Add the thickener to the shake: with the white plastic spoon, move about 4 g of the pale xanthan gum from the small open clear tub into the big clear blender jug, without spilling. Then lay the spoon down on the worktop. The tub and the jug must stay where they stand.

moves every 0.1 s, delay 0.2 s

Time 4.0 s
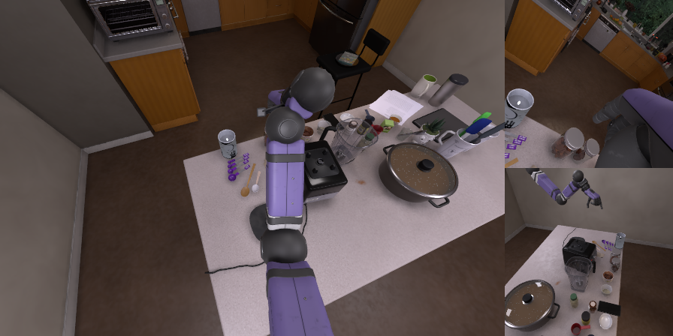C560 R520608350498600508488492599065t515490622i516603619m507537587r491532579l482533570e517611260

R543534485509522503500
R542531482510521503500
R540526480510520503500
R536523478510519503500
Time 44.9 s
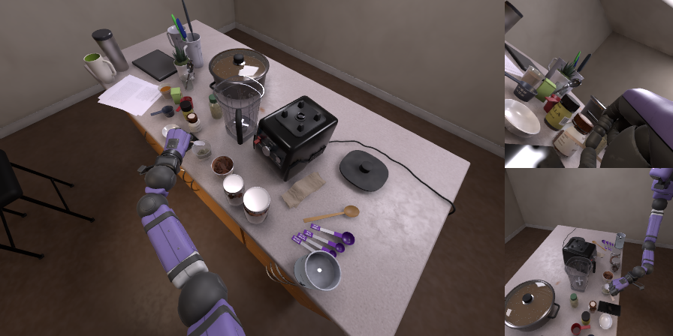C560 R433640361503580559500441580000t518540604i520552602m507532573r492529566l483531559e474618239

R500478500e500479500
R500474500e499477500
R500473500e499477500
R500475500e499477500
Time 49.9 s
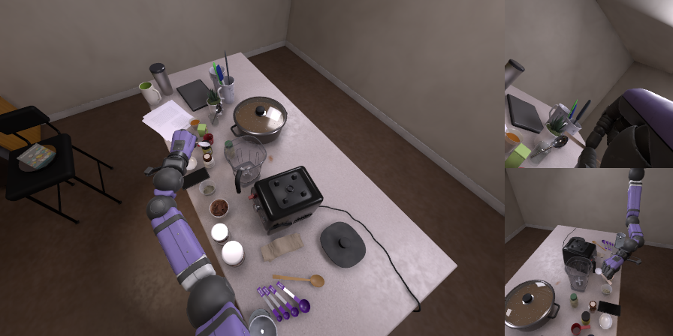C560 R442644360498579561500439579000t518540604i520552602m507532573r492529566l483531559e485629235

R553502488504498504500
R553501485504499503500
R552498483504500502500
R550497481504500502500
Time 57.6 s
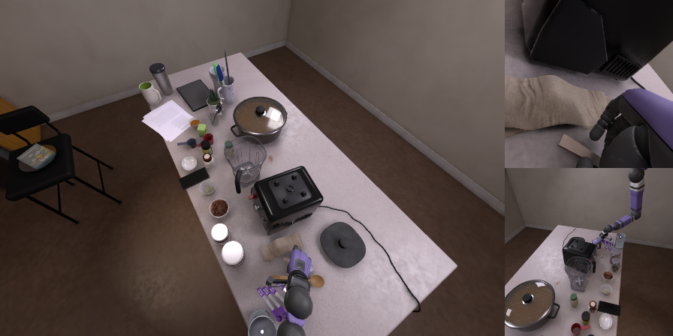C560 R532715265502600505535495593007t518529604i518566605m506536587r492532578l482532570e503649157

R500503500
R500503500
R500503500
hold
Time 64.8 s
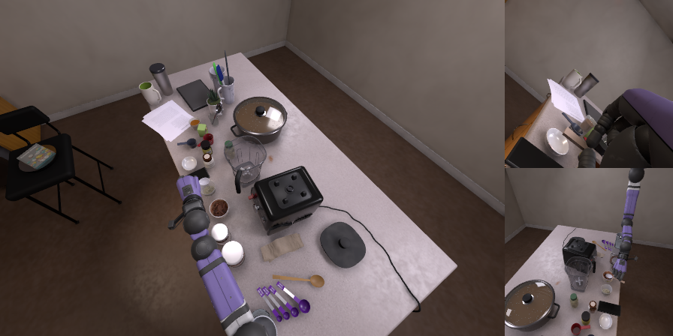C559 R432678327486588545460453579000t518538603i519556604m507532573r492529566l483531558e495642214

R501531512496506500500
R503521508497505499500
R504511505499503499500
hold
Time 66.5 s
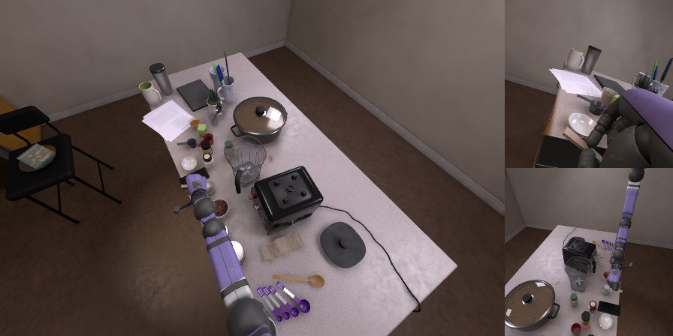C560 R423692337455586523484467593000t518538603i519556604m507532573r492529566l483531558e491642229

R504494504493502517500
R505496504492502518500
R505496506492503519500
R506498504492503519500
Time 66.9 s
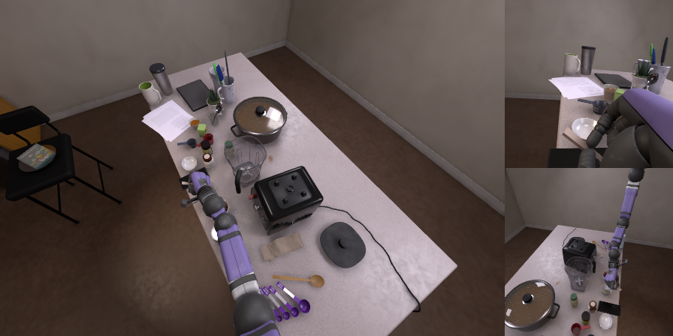C559 R430685334436575516494474596000t518538603i519556604m507532573r492529566l483531558e500637227

R505500503492503517500
R506501504493503515500
R504504503495503513500
R504507502496502511500
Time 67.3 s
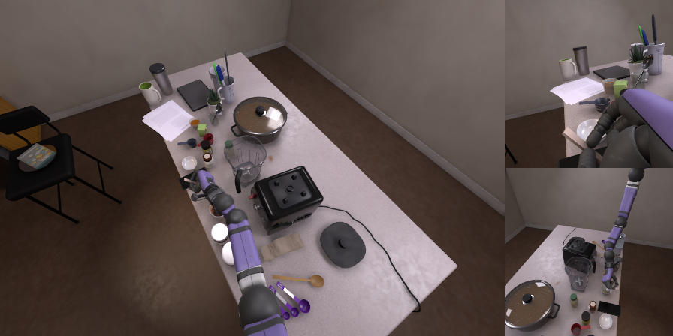C560 R426687340419558511503485599000t518538603i519556604m507532573r492529566l483531558e497639236

R502509502498502508500
R502510502499501505500
R501513500499501503500
R501512501499501502500
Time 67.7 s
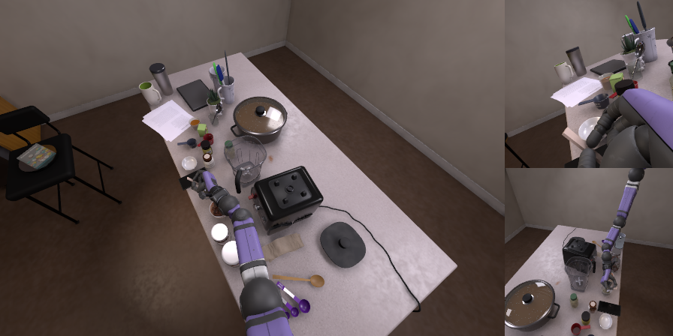C560 R435687339412547511507490599000t518538603i519556604m507532573r492529566l483531558e506633239

R501512500
R500510500500500499500
R500508500501498495500
R500506500502497490500
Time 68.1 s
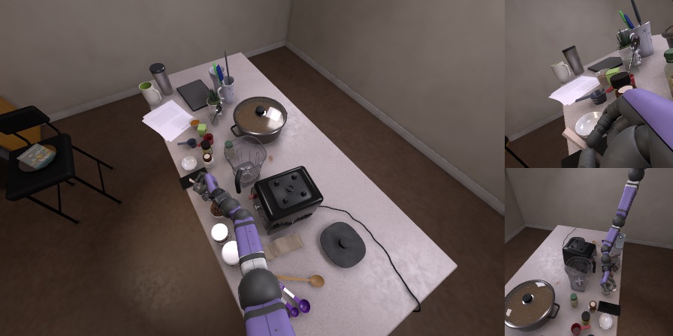C560 R427695341411545512509492599000t518538603i519556604m507532573r492529566l483531558e496632245

R502506499503497486500
R502506499503497485500
R502506500503497486500
R502504500503497487500
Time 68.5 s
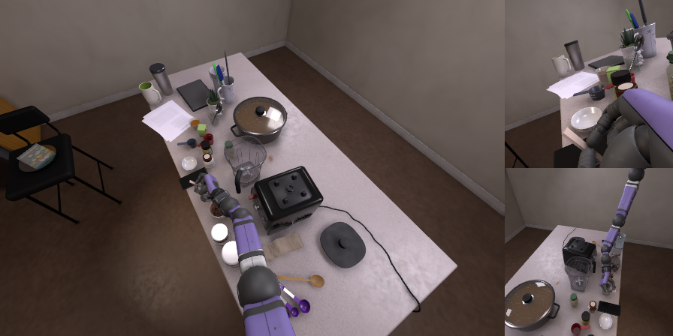C560 R427697341417554510504488599000t518538603i519556604m507532573r492529566l483531558e496633244

R502504498504497487500
R501503497505497488500
R499501497506497487500
R497501495507498486500
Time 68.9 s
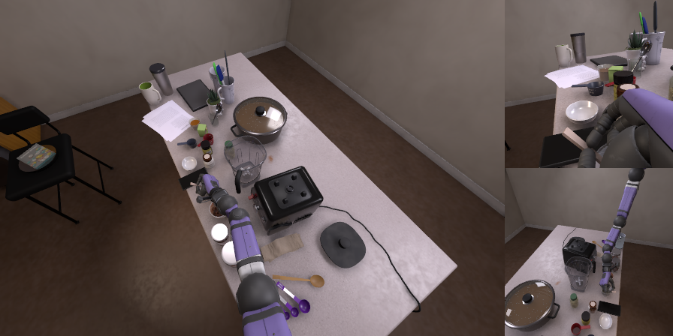C560 R429700340430570510496482598000t518538603i519556604m507532573r492529566l483531558e495636239

R495500495508497485500
R495500494508497484500
R496499496510497484500
R496500494510498484500
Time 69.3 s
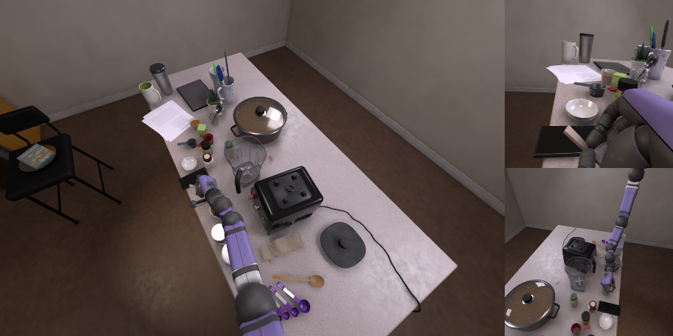C559 R435696335442580515490475596000t518538604i519556604m507532573r492529566l483531558e500635230

R495501495511498484500
R495501496510498483500
R495501497510499482500
R496499498509499483500
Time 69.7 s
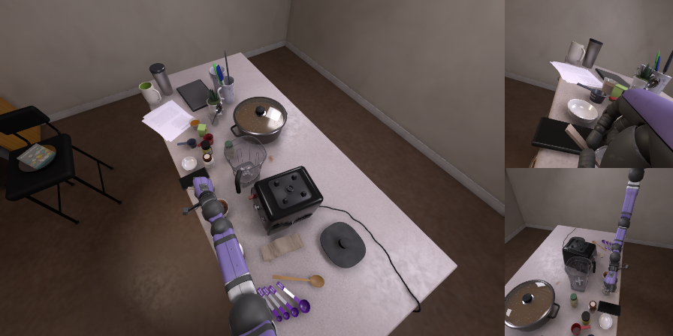C560 R427701337463589526478464591000t518538604i519556604m507532573r492529566l483531558e490642229

R496497498507499484500
R498494500506500486500
R497490500505500487500
R498488499505500487500
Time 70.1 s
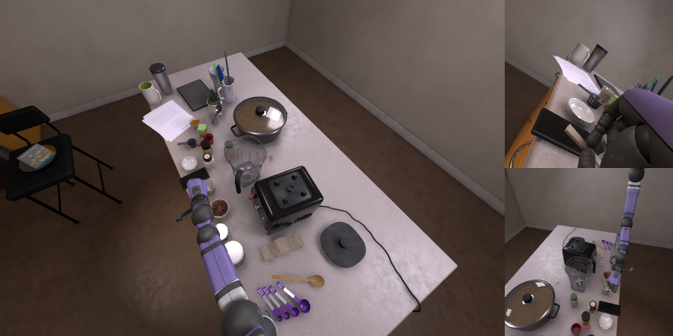C560 R427701337484592536468460586000t518538604i519556604m507532573r492529566l483531558e486642226

R498486500504500488500
R498485500503500490500
R498486500502500493500
R499490500501500495500
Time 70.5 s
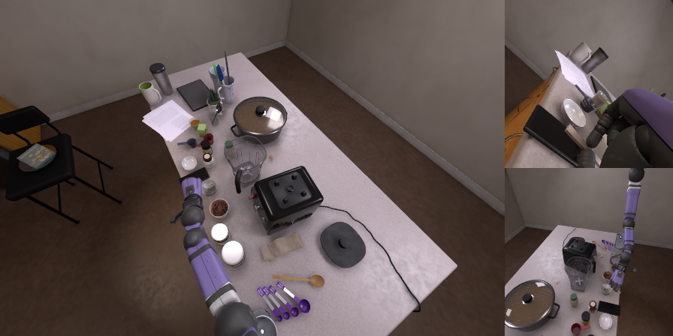C560 R426696337500591542461461583000t518538604i519556604m507532573r492529566l483531558e482641225

R500495500
hold
hold
R500500500
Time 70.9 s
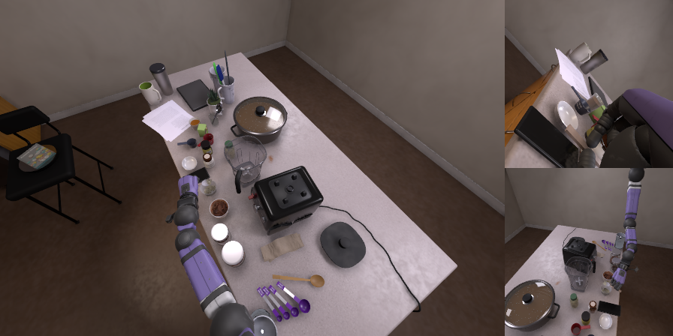C560 R426692337505590544458462583000t518538604i519556604m507532573r492529566l483531558e481641225

hold
hold
hold
hold
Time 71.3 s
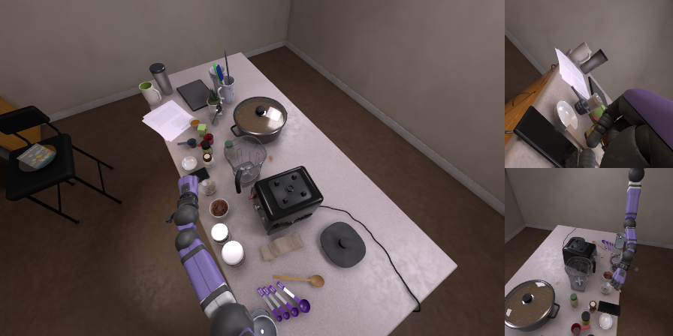C560 R426692337505590544459462583000t518538604i519556604m507532573r492529566l483531558e481641225

hold
hold
R501497499501499499500
R502492499501497497500
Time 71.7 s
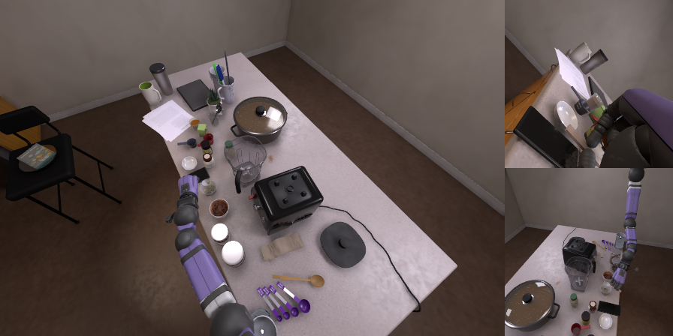C560 R426692337505590544459462583000t518538604i519556604m507532573r492529566l483531558e481641225

R504485497502495494500
R506477498502493492500
R508469496502492491500
R510462498502491492500
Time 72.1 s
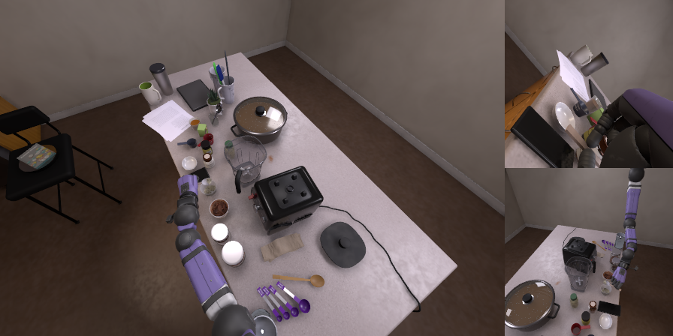C560 R427687336508589546453463580000t518538604i519556604m507532573r492529566l483531558e483642223

R512457498502491495500
R515455500500491499500
R519458503498492503500
R523463507497494506500
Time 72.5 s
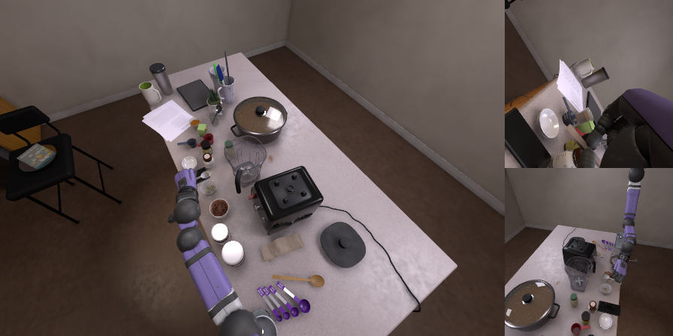C560 R431674336511586549441466573000t518538604i519556604m507532573r492529566l483531558e487644222

R530472511495496510500
R534479514494497513500
R538484517493498515500
R537487517492498517500
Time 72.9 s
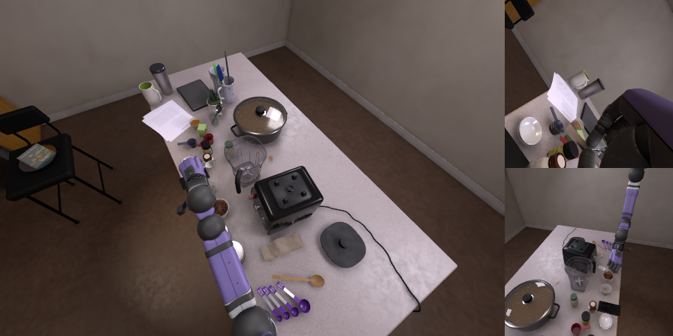C560 R441658338497589545438463569000t518538604i519556604m507532573r492529566l483531558e496644226

R534489516493499518500
R529490513494501518500
R521491510495503519500
R517492509496505519500
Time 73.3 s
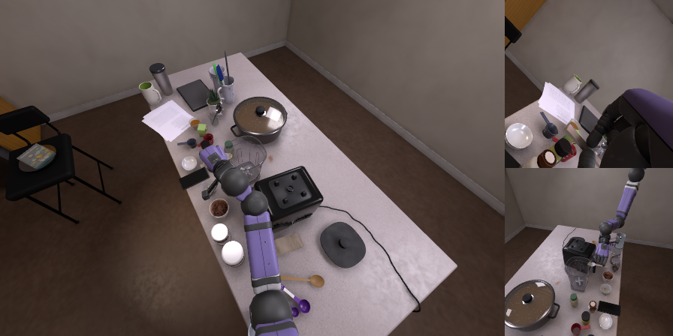C559 R461648340477590537446456572000t518538604i519556604m507532573r492529566l483531558e512636230

R513492508498506520500
R512492507498506520500
R511493507498506519500
R511493507498507519500
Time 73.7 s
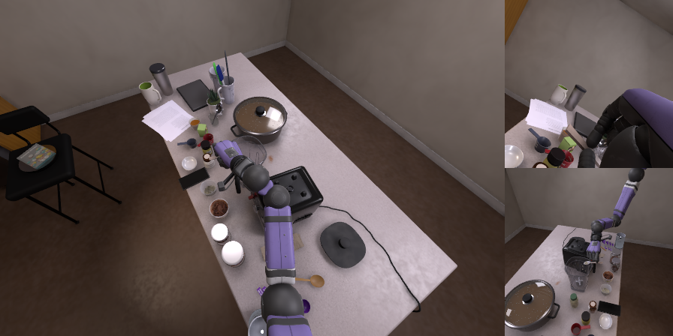C560 R460649348455582535464448577000t518538604i519556604m507532573r492529566l483531558e511640235

R510494506498507519500
R511494506498507519500
R511492507498507519500
R510493506498506519500
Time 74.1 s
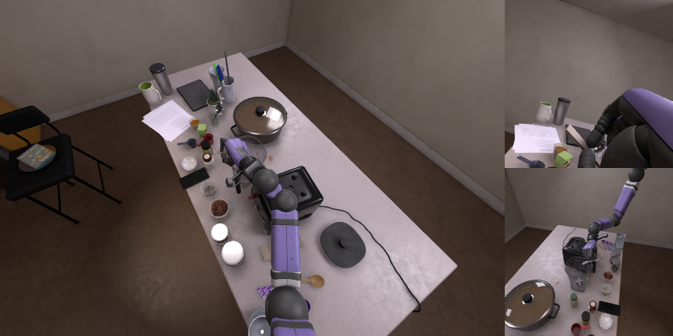C560 R464646350440571537483444581000t518538604i519556604m507532573r492529566l483531558e513641234

R511494507496505519500
R512494507494504519500
R513493507493502518500
R513493506492501518500
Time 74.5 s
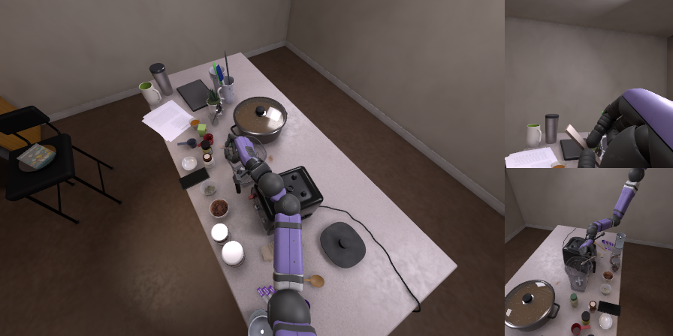C560 R468642353425553540507447584000t518538604i519556604m507532573r492529566l483531558e514642233

R513493506492500518500
R513494506491500518500
R513496506491500518500
R513496507491500518500
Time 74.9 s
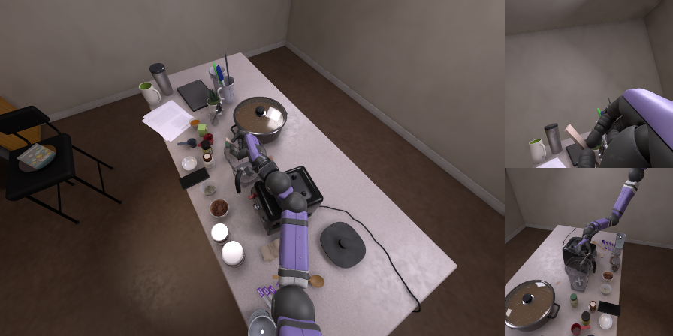C560 R473639356414536535520460590000t518538604i519556604m507532573r492529566l483531558e517640236

R513498507491500518500
R514500507491500518500
R514502506491500518500
R513503506491500518500
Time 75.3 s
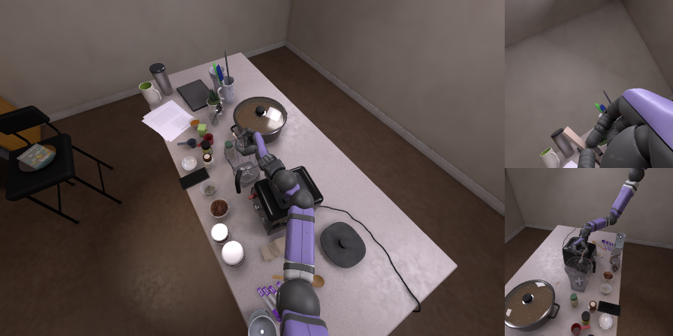C560 R478637358407517532528479594000t518538604i519556604m507532573r492529566l483531558e520638239

R513503506491501518500
R513503507492501518500
R511503506492500516500
R510502505493500514500
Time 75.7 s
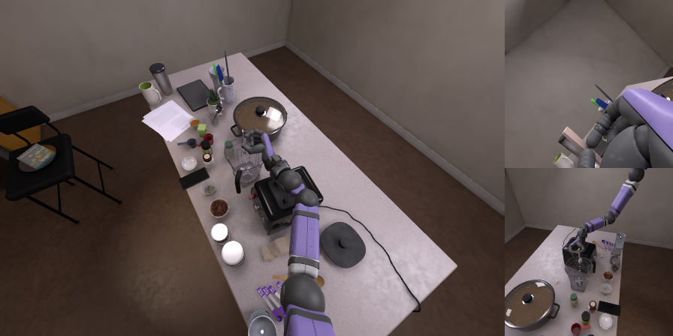C560 R484637361405497531531499595000t518538604i519556604m507532573r492529566l483531558e522636241

R507501504495500510500
R505501503497500507500
hold
hold
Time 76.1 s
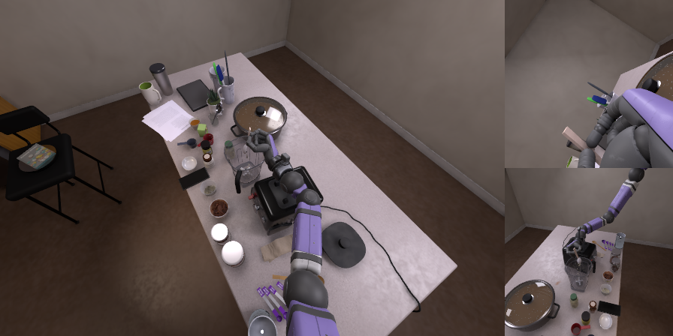C560 R487637363407484532530512595000t518538604i519556604m507532573r492529566l483531558e523635243

hold
hold
hold
hold
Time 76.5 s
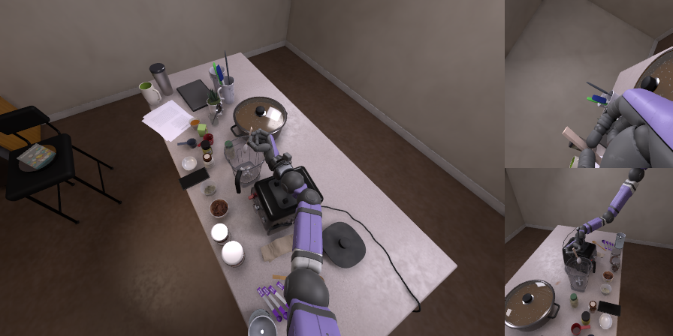C560 R488637363407481532530514594000t518538604i519556604m507532573r492529566l483531558e523634243

Rt498502499i501494495
R496499499500499499500
R489497499501498497500
R476495498502496494500
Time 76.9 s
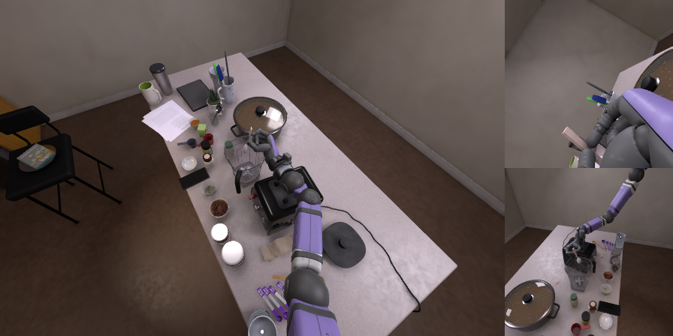C560 R488638363407481532530514594000t518538604i519556604m507532573r492529566l483531558e523634243

R462493496503494491500
R451494494503492488500
R446496492503491487500
R445501491503491486500
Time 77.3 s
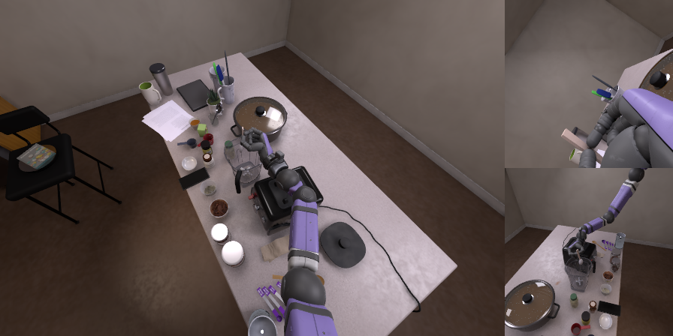C560 R476636361404490525525508597000t517538604i519556604m507532573r492529566l483531558e519634244

R445506490502492486500
R447513489502493487500
R449518488502494487500
R454525486502495487500
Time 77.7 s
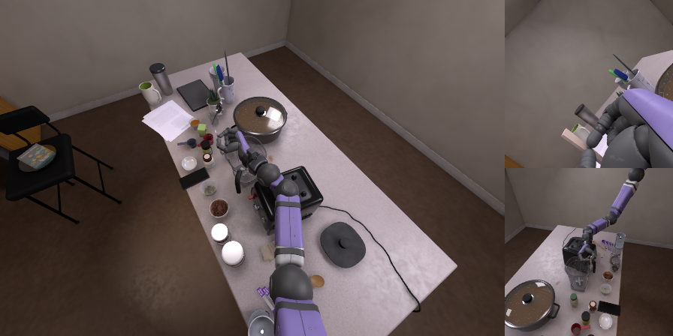C560 R457637358401506515515501599000t517538604i519556604m507532573r492529566l483531558e514633245

R458532484501497487500
R465539483501499488500
R471544482501500488500
R480547483502501488500
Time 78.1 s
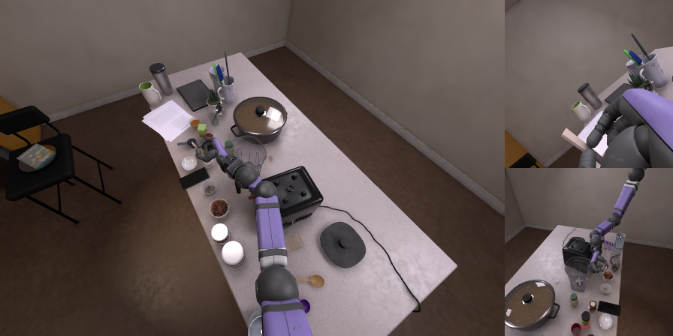C559 R442645347404525509508497600000t517538604i519556604m507532573r492529566l483531558e510631238

R487550482502502488500
R493549483501503490500
R498546486501503492500
R500539491501502495500
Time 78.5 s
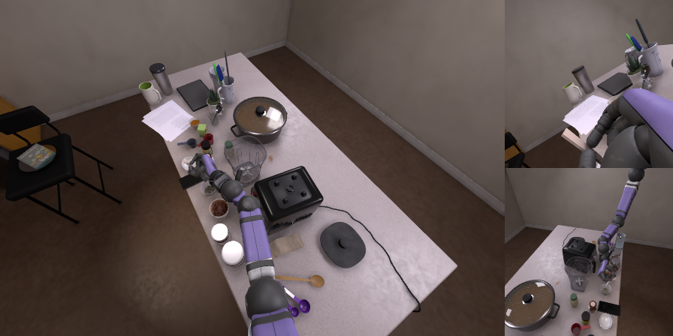C559 R435665340409540511509493599000t517538604i519556604m507532573r492529566l483531558e506636231

R501532496
R500527499500501499500
R500524500
R499521500
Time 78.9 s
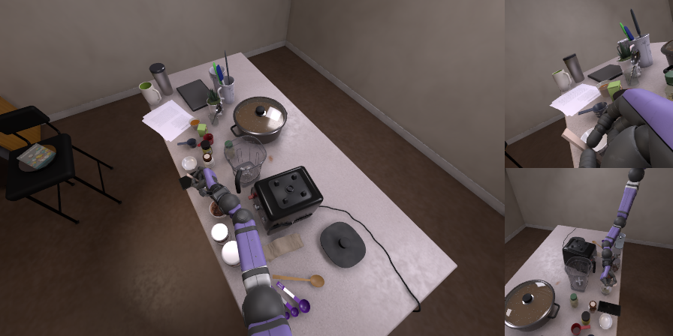C560 R436680339412545513509491599000t517538604i519556604m507532573r492529566l483531558e508637233

R500518500
R500514501
R501512500500500499500
R500509500501499497500
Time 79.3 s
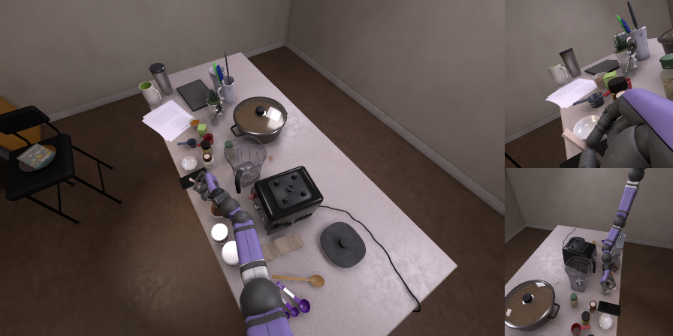C560 R428693341412546514511491599000t517538604i519556604m507532573r492529566l483531558e497636240

R500508499501498492500
R500505500502497488500
R501505500502496485500
R503506500503496485500t500502500
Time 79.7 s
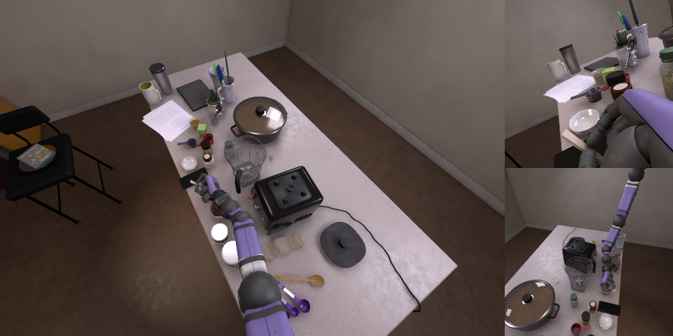C560 R428697341414550513509490599000t517538604i519556604m507532573r492529566l483531558e497635242

R503505500503497486500
R502505499503498487500
R500503498504498488500
R499502497505497488500
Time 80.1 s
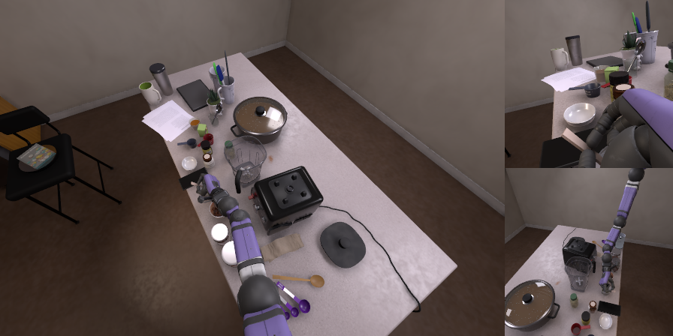C559 R436695336427567512502484599000t518537604i519556603m507532573r492529566l483531558e502633234

R499501496506497487500
R497500496507497486500
R495499495508497484500
R495500494509497483500
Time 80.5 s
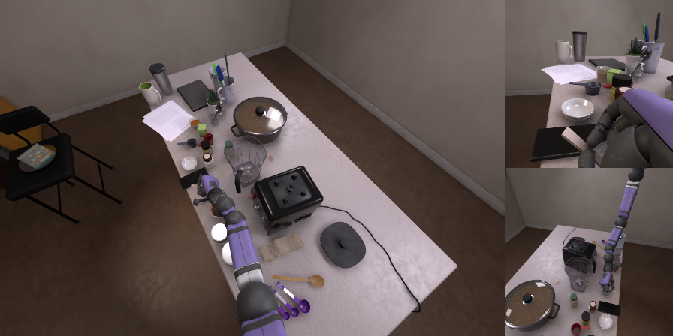C560 R430700340440578515494477597000t518537605i519555603m507532573r492529566l483531558e494639234

R495500494510497484500t500503498i501495497
R496501495510498484500
R495501496510498483500
R495501497510499482500
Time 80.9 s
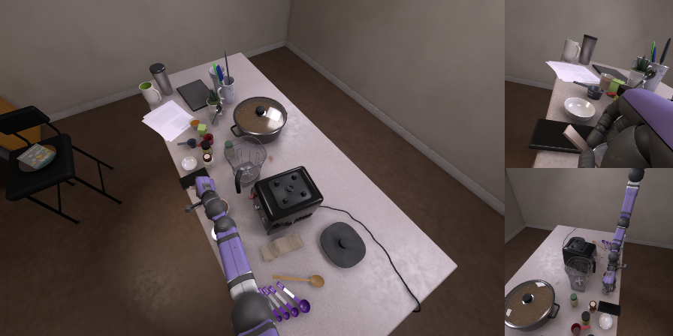C560 R429701338458588523483467593000t518537605i519555603m507532573r492529566l483531558e491642229

R496500498509499482500
R497498498508499483500
R497494499507499485500
R497492499505500486500
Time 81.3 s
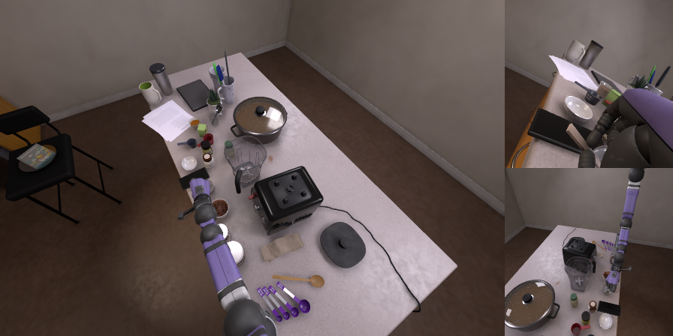C560 R428701337477591533474461588000t518537604i519556603m507532573r492529566l483531558e488642227

R497490500504500487500
R497487500504500488500
R499485500504500489500
R498485499503500491500
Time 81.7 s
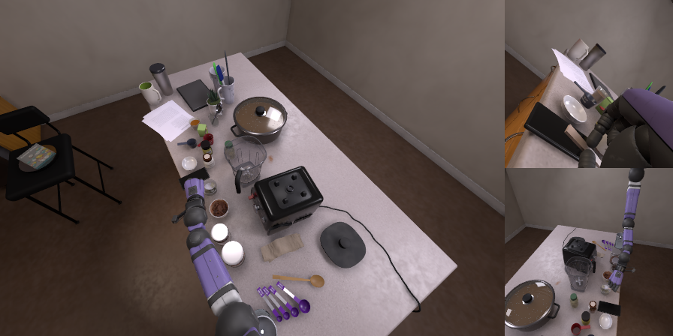C560 R428698337497591541464460585000t518537604i519556603m507532573r492529566l483531558e483641225

R499488500502500494500
R499492500501500497500
hold
hold
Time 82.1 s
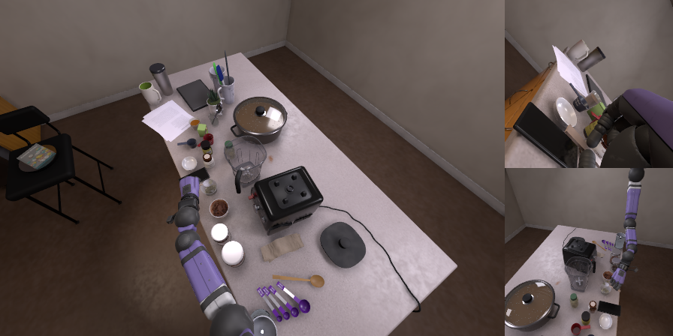C560 R427692337507589545460461583000t518537604i519556603m507532573r492529566l483531558e481641225

hold
hold
hold
R501496499500499499500
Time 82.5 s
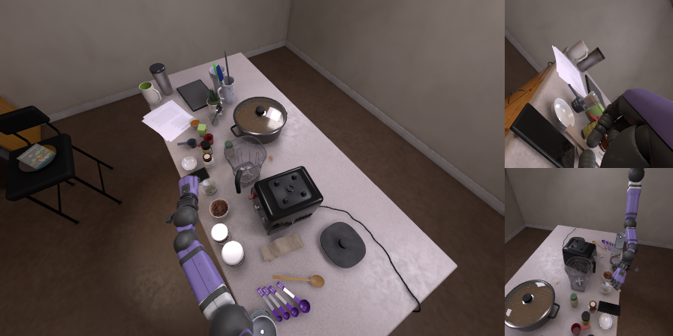C560 R427692337507589545460461583000t518537604i519556603m507532573r492529566l483531558e481641225

R502491498500497497500t500503498
R504483497500494495500
R505475496499492493500
R507465495499490493500
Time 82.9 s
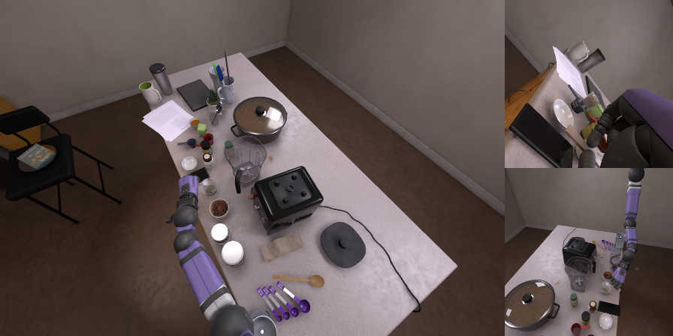C560 R428690336508589545457462582000t518537604i519556603m507532573r492529566l483531558e482642223

R507459495499490494500
R510455497499490496500
R512455500499491500500
R518460504498494504500
